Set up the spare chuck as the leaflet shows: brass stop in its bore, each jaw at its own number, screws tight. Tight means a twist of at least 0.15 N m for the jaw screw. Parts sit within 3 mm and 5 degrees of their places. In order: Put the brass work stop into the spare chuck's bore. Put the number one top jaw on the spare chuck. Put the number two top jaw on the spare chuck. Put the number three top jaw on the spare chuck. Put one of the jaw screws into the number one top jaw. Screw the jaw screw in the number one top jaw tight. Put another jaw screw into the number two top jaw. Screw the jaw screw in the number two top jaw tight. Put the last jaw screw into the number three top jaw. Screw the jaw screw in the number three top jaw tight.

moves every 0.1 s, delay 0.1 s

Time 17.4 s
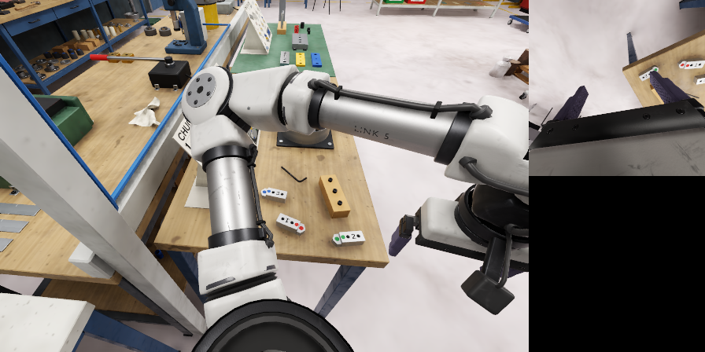C547 R566589284515599509408511537110e483547329 E505547

hold
E492501
E473503
E444505
E412508
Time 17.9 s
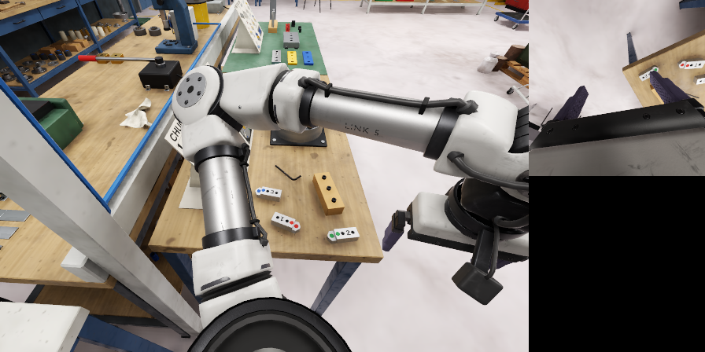C548 R560588290514599510405511528110e474547327 E500547

E383511
E360514
E345515
E339516
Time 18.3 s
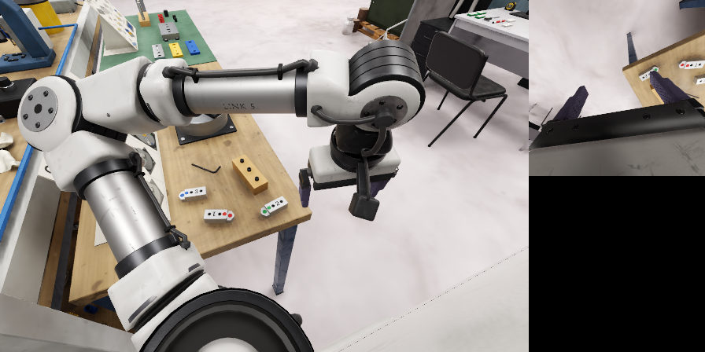C551 R520587313507599516404511474110e427546300 E468550

E343515
E356514
E378512
E406509
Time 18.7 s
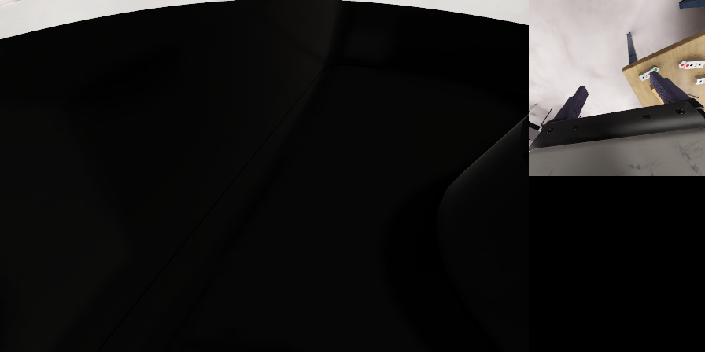C554 R466586309496599517438511422110e399545243 E432554

E440506
hold
hold
hold
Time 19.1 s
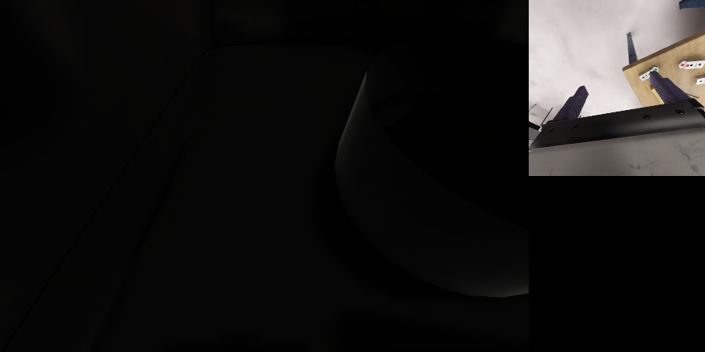C556 R451586301493599516455511411110e399544223 E420555

hold
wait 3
E510498
E534495
E566491
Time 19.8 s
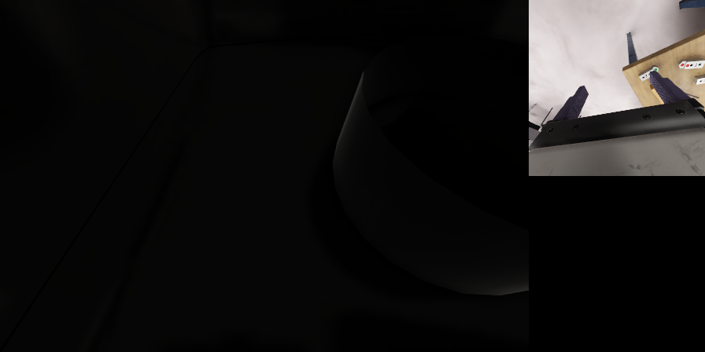C555 R456586304494599516449511415110e399544229 E424554

E599487
E626483
E643480
E648480
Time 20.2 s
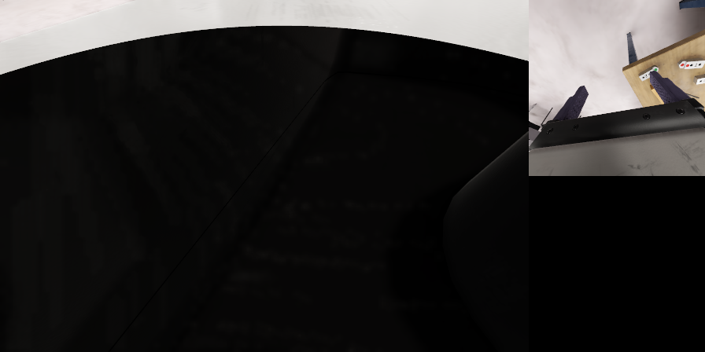C551 R499587315503599517413511452110e412546280 E454550

E640481
E620484
E590487
E555492
